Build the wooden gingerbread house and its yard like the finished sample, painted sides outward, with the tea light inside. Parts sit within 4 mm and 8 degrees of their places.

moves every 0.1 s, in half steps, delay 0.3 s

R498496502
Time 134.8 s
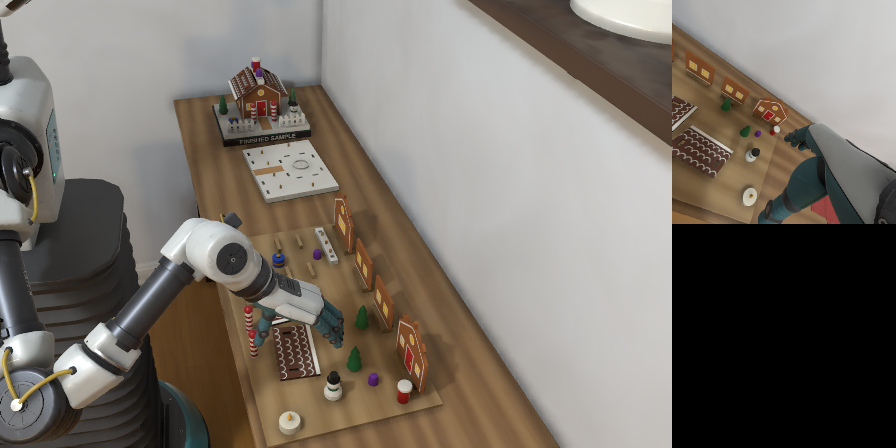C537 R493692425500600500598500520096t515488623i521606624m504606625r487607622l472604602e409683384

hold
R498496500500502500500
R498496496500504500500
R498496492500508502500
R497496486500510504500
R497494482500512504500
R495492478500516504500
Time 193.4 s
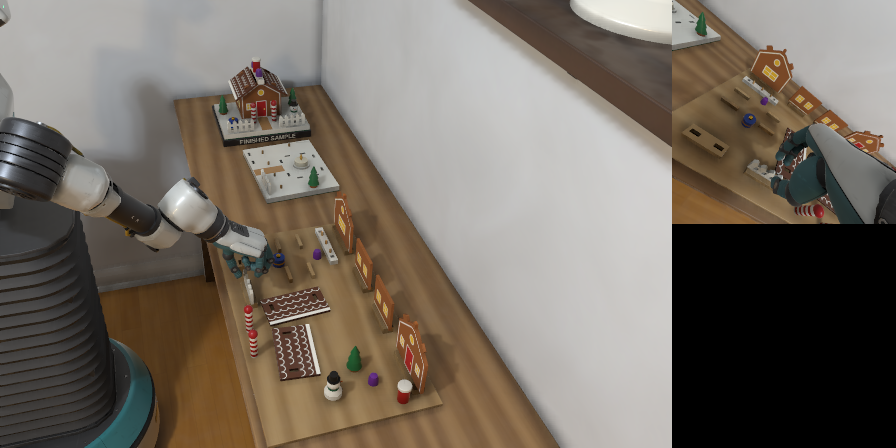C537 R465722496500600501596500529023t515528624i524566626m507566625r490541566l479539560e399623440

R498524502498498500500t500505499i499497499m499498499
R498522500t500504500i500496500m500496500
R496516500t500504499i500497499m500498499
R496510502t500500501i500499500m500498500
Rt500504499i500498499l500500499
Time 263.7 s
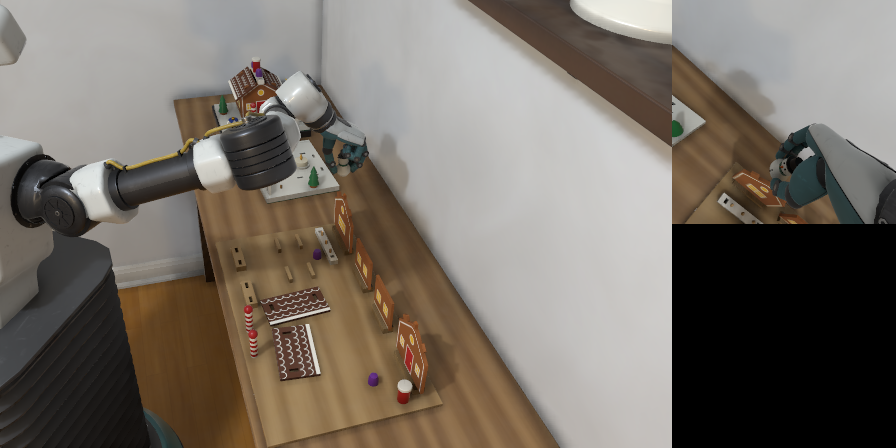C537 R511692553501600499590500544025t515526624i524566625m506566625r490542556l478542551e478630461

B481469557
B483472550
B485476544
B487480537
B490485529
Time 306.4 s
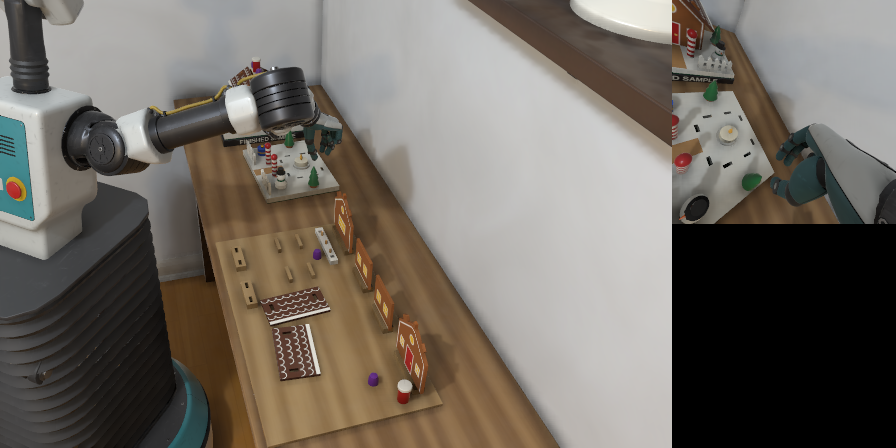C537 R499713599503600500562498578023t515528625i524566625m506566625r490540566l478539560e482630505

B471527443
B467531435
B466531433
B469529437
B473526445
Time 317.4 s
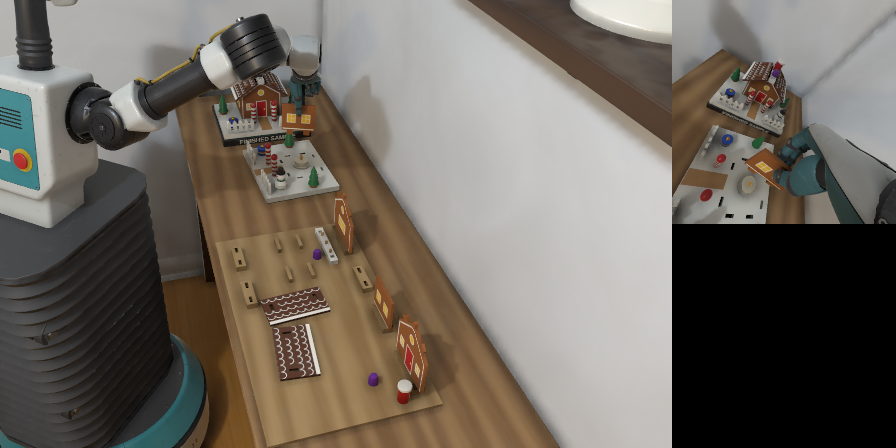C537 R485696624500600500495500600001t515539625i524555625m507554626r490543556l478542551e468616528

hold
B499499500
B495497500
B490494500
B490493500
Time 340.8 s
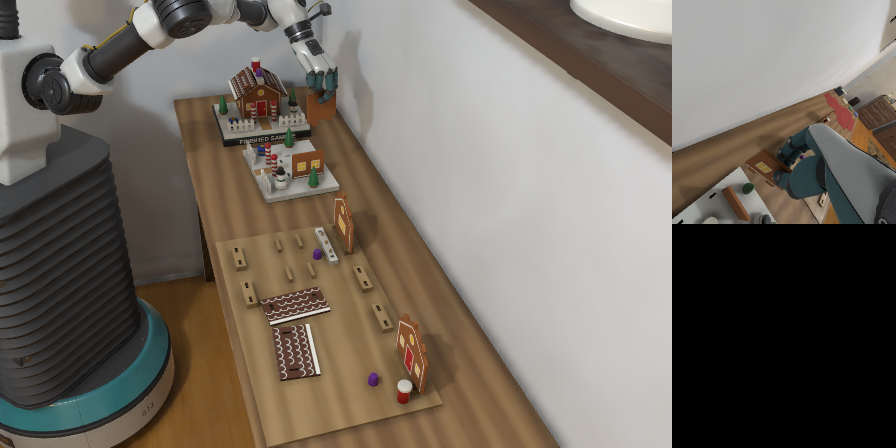C537 R497677612500600499570499428002t515537624i524555624m507553626r490543556l478542551e429610561

hold
hold
R498500496 B500500500
R494508500500504500500
R488518505498508498500
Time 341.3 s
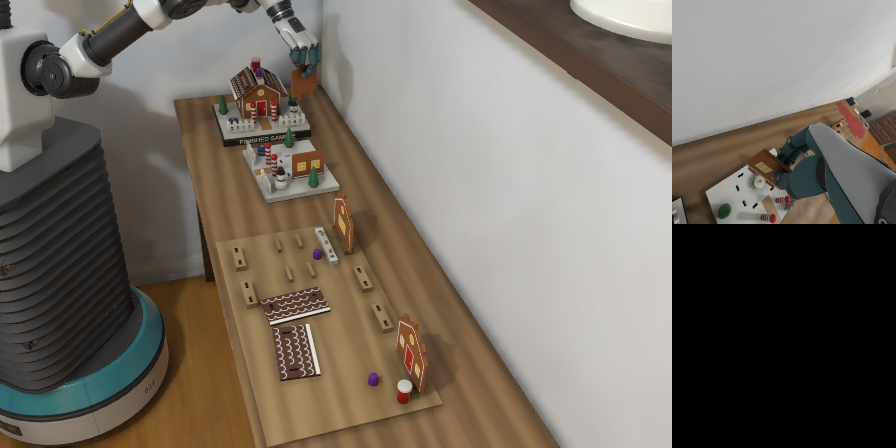C537 R487677639501600499577499436002t515537624i524555624m507553626r490543556l478542551e424611587

R486538501498514498500
R488562491500520500500
R487584487502526500500
R483594489502530500500
R480598491500532500500t500511496i499496499m498492496
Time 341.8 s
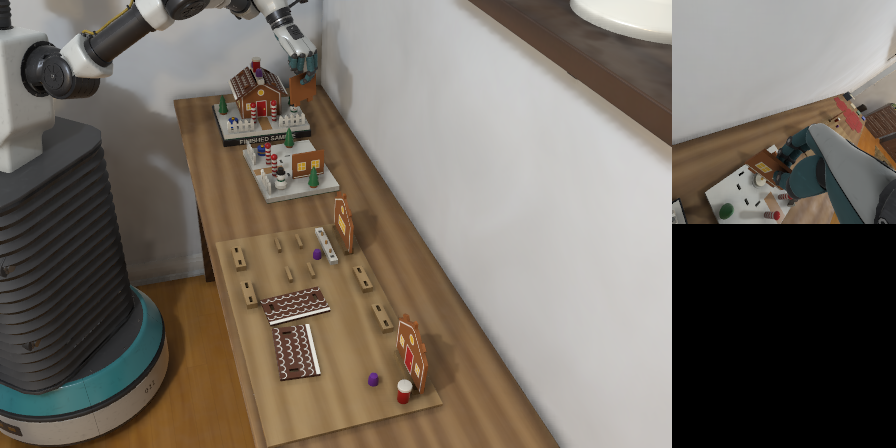C537 R486684639501600499572498431002t515537624i524555624m507553626r490543556l478542551e424611589

R480594491500530498500
R482582491500526498500
R486568491500520500500
R492548496500514500500
R494534498
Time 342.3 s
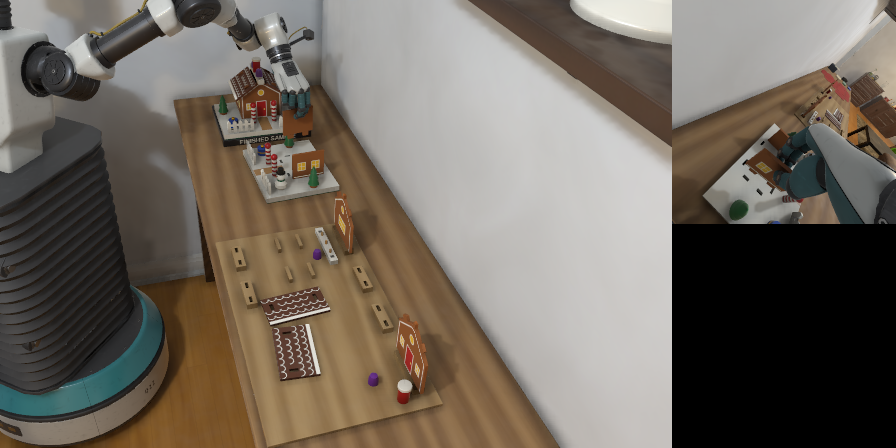C537 R483708637501600499553499415002t515538624i523555624m506553626r490543556l478542551e428618598

R496516498
R496508498
hold
hold
hold
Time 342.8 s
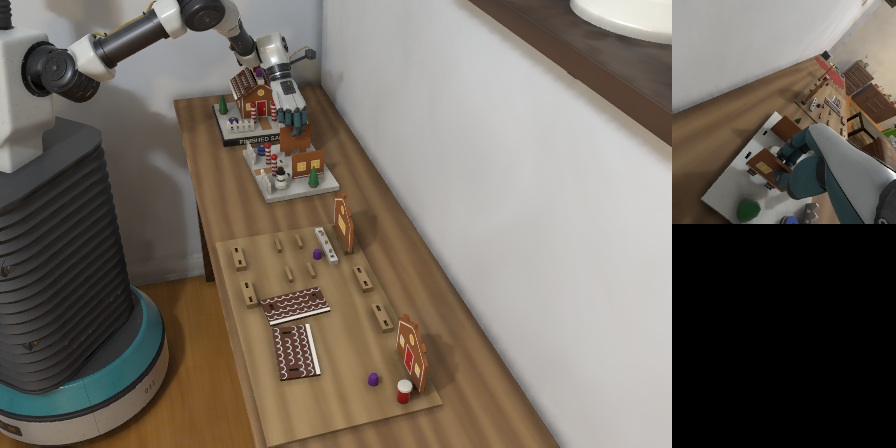C537 R482719636501600499545499411002t515538624i523555624m506553626r490543556l478542551e429623605

hold
hold
hold
R498494500
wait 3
R498496498
hold
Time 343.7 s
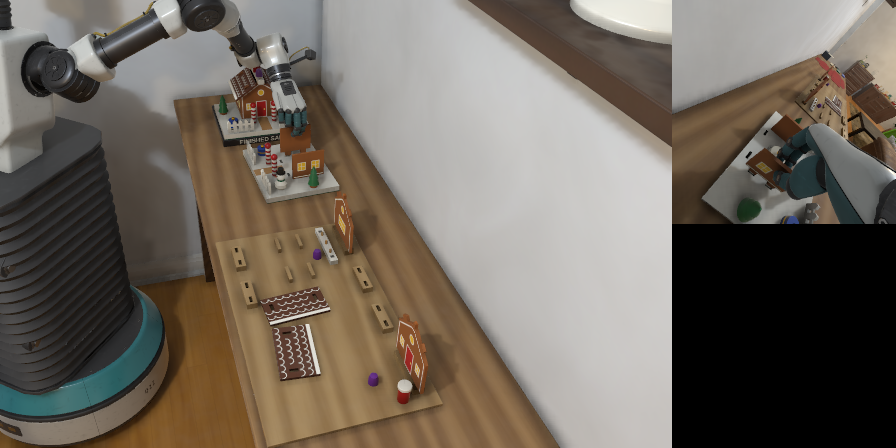C537 R482719636501600499545499411002t515538624i523555624m506553626r490543556l478542551e429623605

hold
R496496498500502500500
R496498498
R496498500500502498500t499511496i499495498m500493496
R498498500500502498500
R498498498
R498500498
R496502498
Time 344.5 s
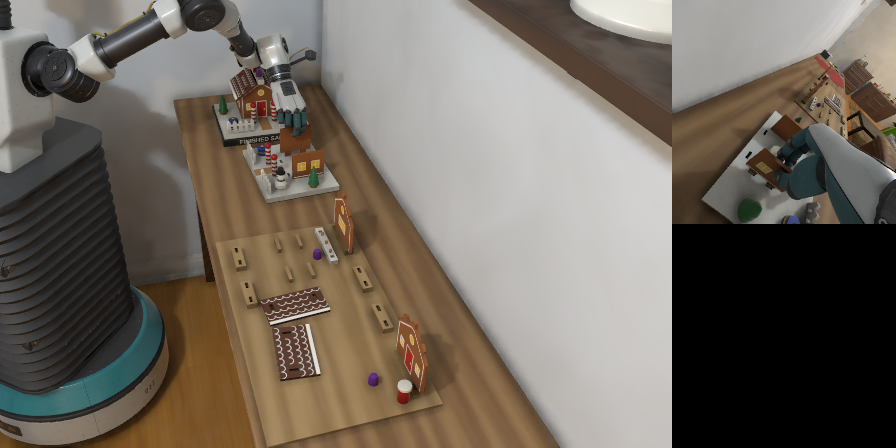C537 R482719636502600499544498410002t515537624i523555624m506553625r490543556l478542551e429623605

hold
R496502498
R498506498
R498496498
hold
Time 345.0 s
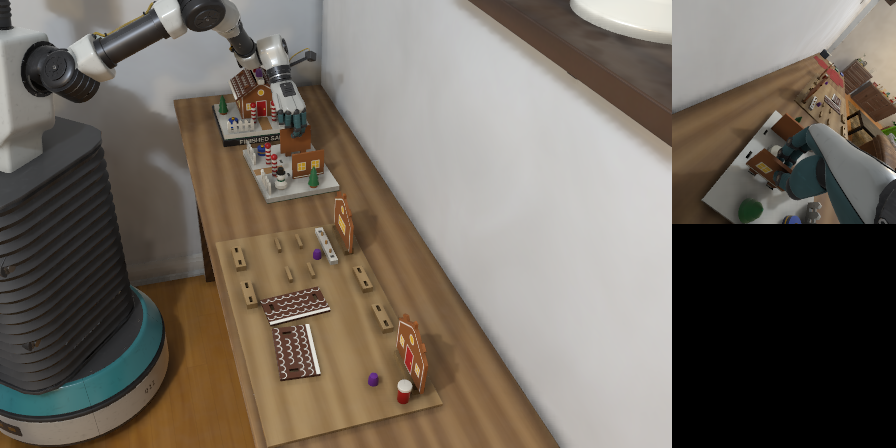C537 R482720636502600499544498410001t515537624i523555624m506553625r490543556l478542551e429623606

hold
hold
R496496500
hold
hold
R498494498
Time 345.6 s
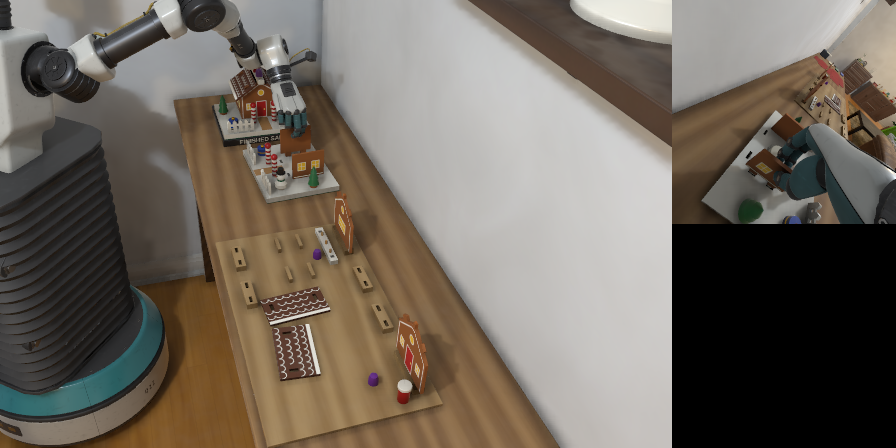C537 R482720636502600499544498410001t515537624i523554624m506553625r490543556l478542551e429623606

R498492498
R498490498
Rm500494497
hold
hold
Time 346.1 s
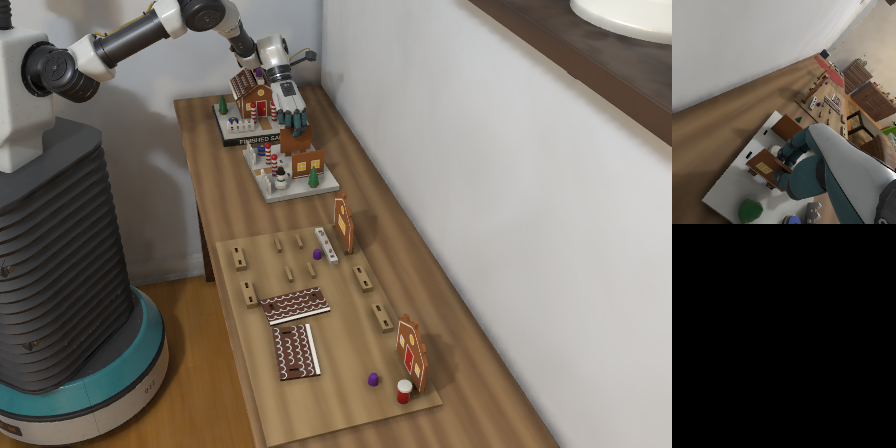C537 R482719636502600499544498410002t515537624i523554624m506553625r490543556l478542551e429623606

hold
R496496500
R494496500500502500500
R494496500500504500500
R496496500500504500500
R498498500
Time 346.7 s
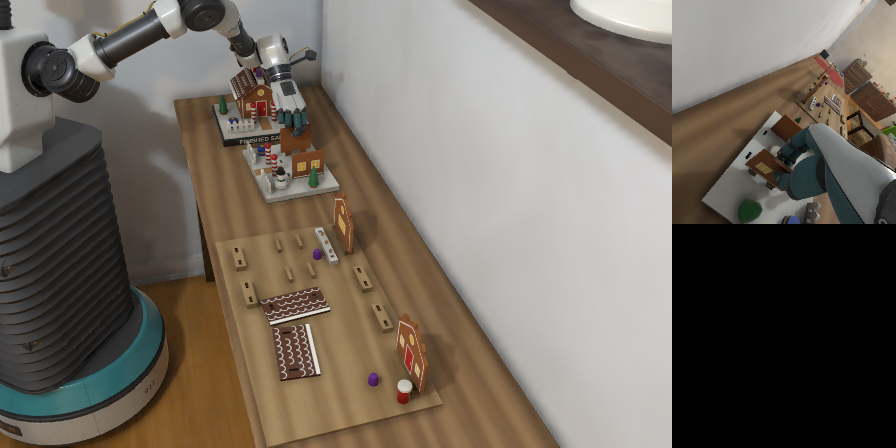C537 R482719636502600499544498410002t515537624i523554624m507553625r490543556l478542551e429623606

R498500498
R496500498
R496502498
R498502500
R498502500
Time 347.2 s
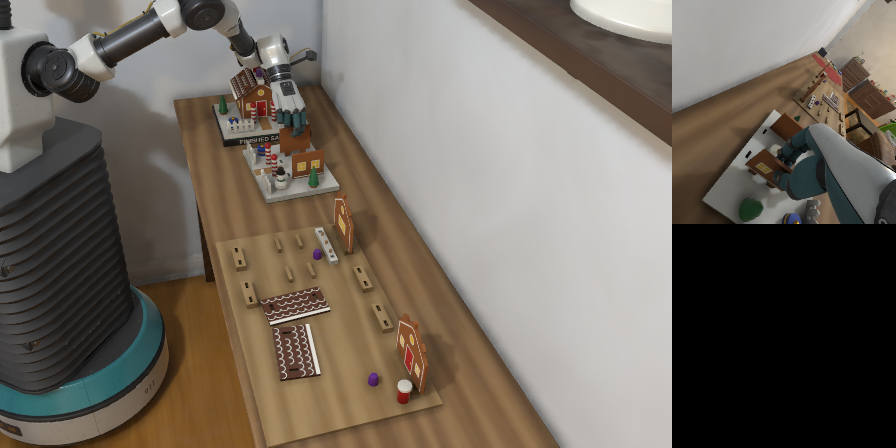C537 R481719637501600499542498409002t515537624i523554624m507553625r490543556l478542551e429623607

R498504500
R496506498
R498506498
R498506498
R498504498
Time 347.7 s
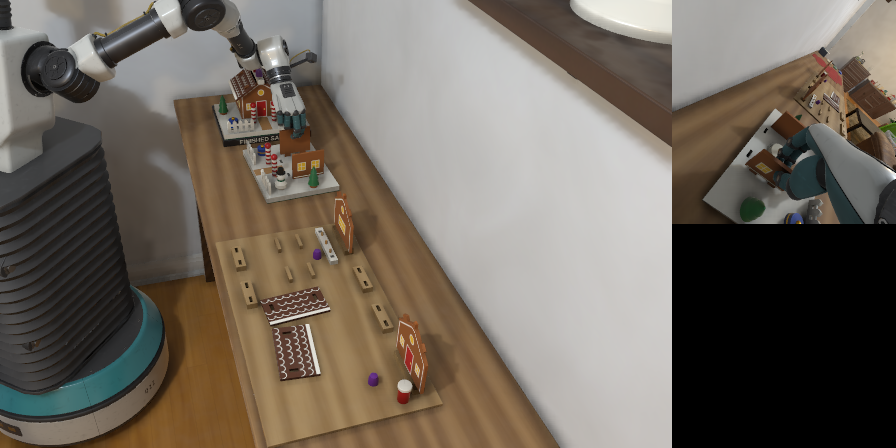C537 R481721637501600499542498409002t515537624i523554624m507553625r490543556l478542551e429624608

hold
R496498500
hold
hold
R498498498t500510496m499495498
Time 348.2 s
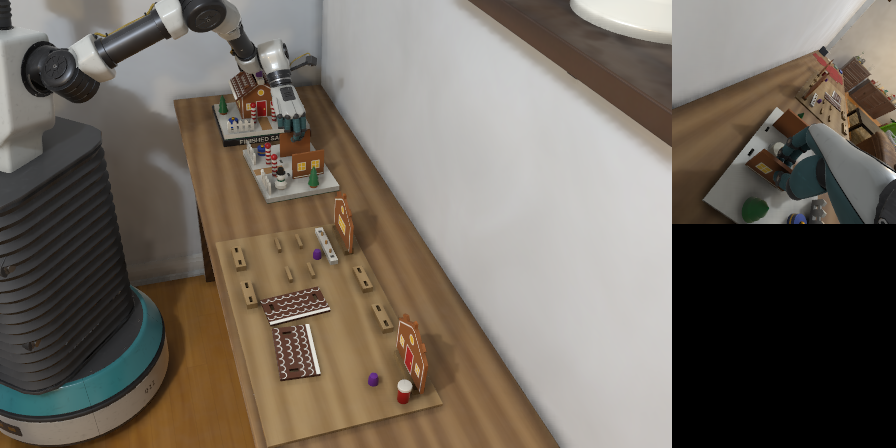C537 R481723636501600499542498409002t515537624i523554624m507553625r490543556l478542551e429625609

Rt500505498i500498499m500498499
Rt500499500i500501500m500501500
Rt500498500i500503500m500503500
Rt500496500i500504500m500504500
hold
Rt500498500m500506500r500499502l500499501
Ri500502501r500497503l501498505
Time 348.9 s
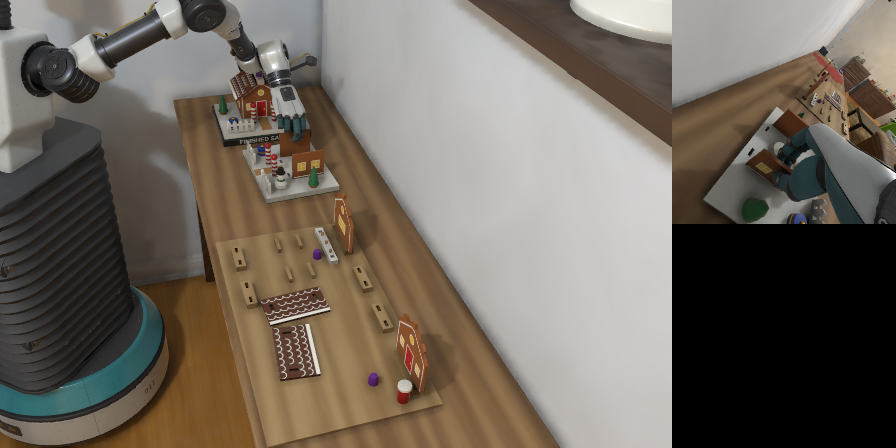C537 R481723636501600499542498409005t515536624i523556624m507555625r490543556l478542551e429625609

Rt500497500i500504501m500505500r500498506l500499503
R496490498t500497501i500505501m500503500r500499504l501499505
R498482498l501499504
R498468500r500500502
R498454500500498500500t500498500i500502500m500502500r500500502l500500502
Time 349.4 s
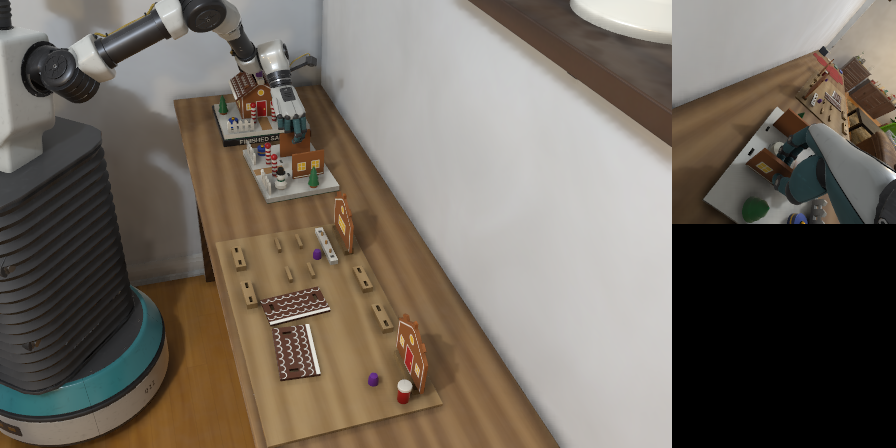C537 R481723637501600499542498409014t515532624i523561625m507562625r490540559l478540555e429625609

R500446504500490500500i500502500m500503500r500500502l500500501
R502446506500482500500r500500502
R505456512500474500500t501499500r500500502
R507470514500468500500r500500502l500500501
R507480518500462500500
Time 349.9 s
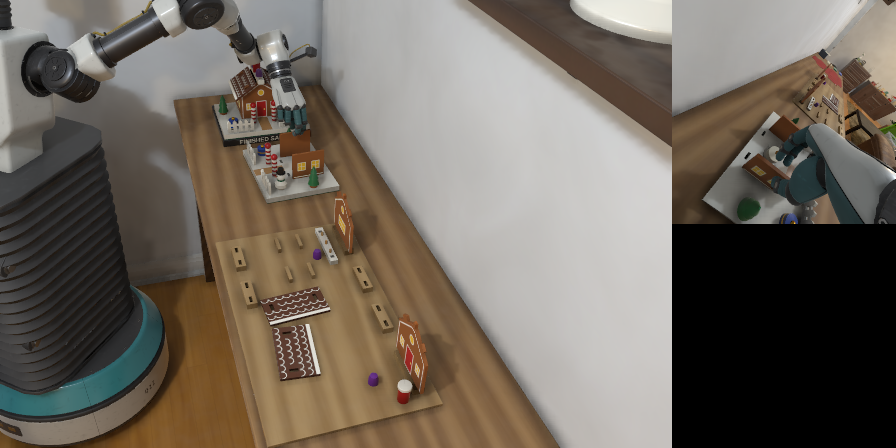C537 R481716637501600499544498410022t514529624i523565625m507565625r490540564l479540559e428621605

R509484519500460500500
R509484519500460500500
R509484519500458500500
R509484519502460500500
R509484519502460500500
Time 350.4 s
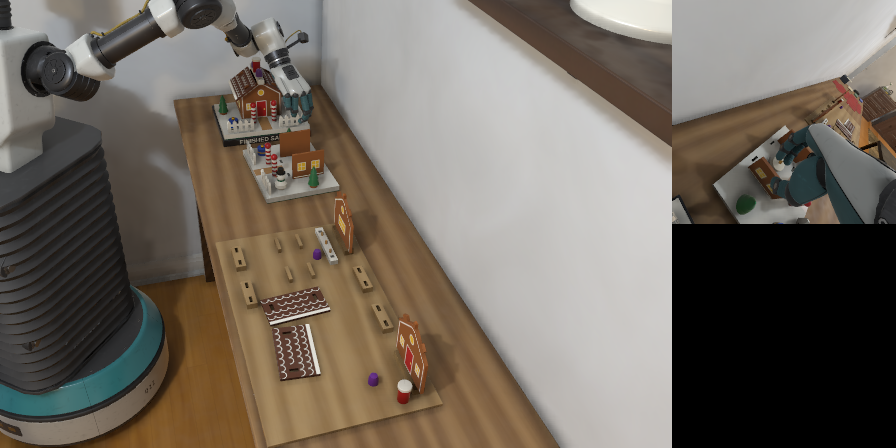C537 R484709641501600499567498426024t515528624i523566625m507567625r490540566l479539560e429619598

R509484519502460500500
R509484519500458500500
R509484519500458500500
R509484521500458500500
R509484519502460500500
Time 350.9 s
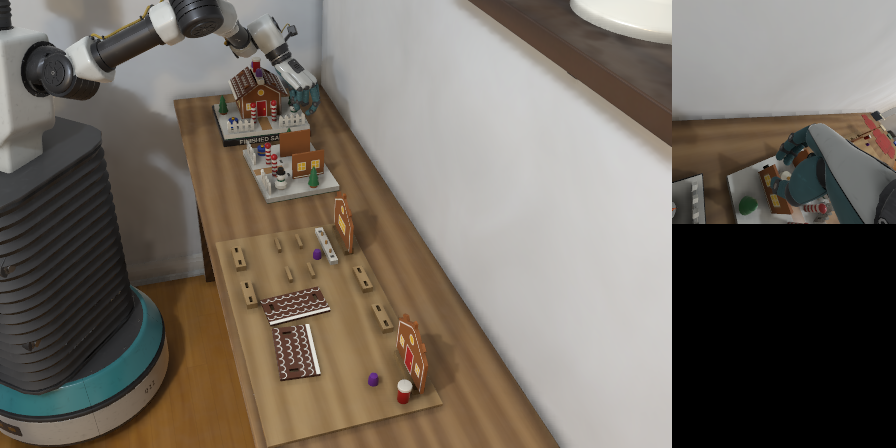C537 R487706646501600500589499454024t515528624i523566625m507567625r490540566l479539560e431622590

R511484519502460500500
R509484519500460500500
R509484519500460500500
R509484521500458500500
R509484519502460500500
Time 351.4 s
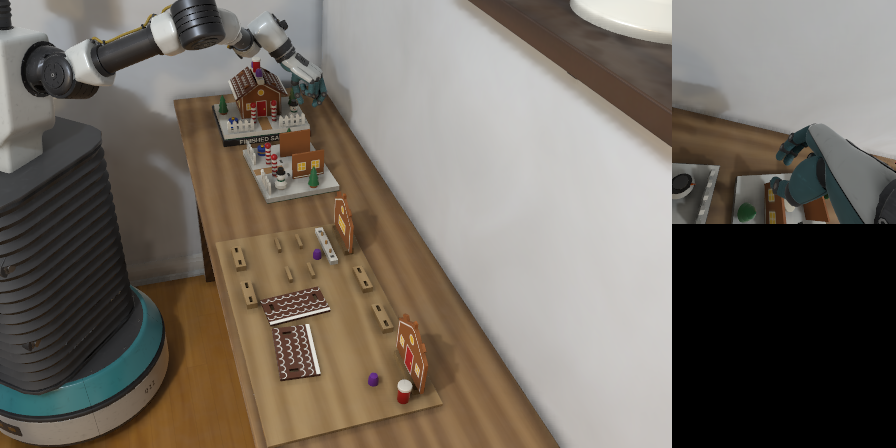C537 R490703651500600500599500488024t515528624i523566625m507567625r490540566l479539560e433626582

R509484519502460500500
R509484519500460500500
R509484519500460500500
R509482521500460498500
R509484519502462498500
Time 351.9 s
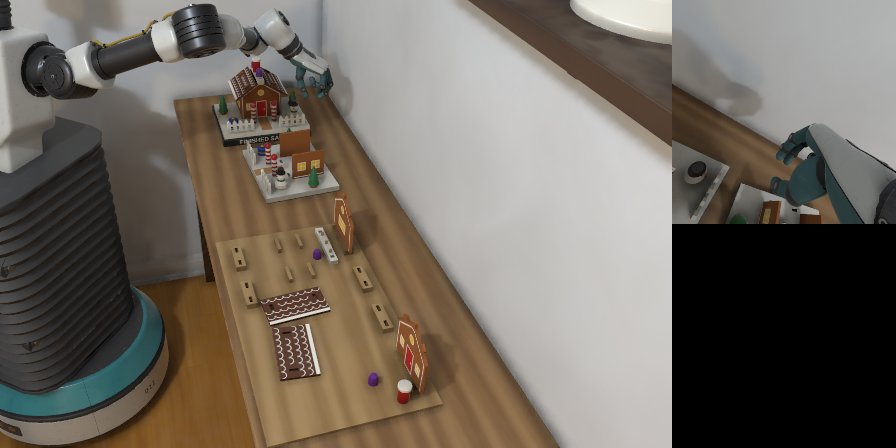C537 R493700656500600500597500524024t515528624i523566625m507567625r490540566l479539560e434629578

R507486514500466500500
R505488510500474500500
R502490508500482500500
R498494504500490500500
hold
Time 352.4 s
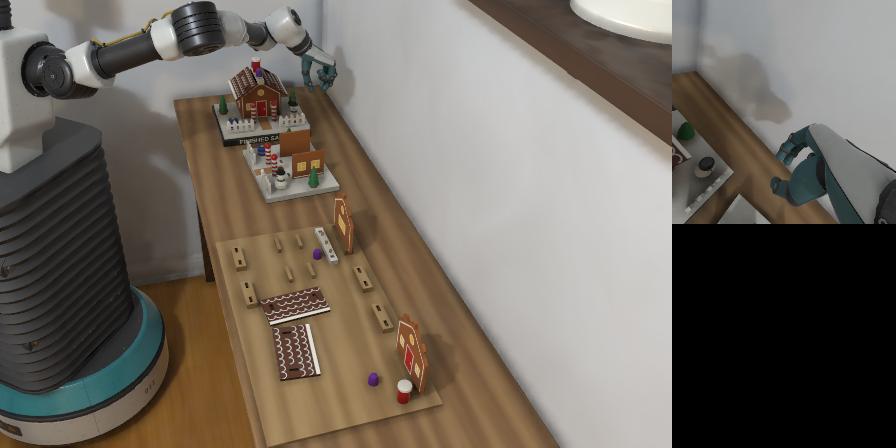C537 R496697661500600500584500554024t515528624i523566625m507567625r490540566l479539560e433628579

hold
hold
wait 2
R494496496
hold
R496498498
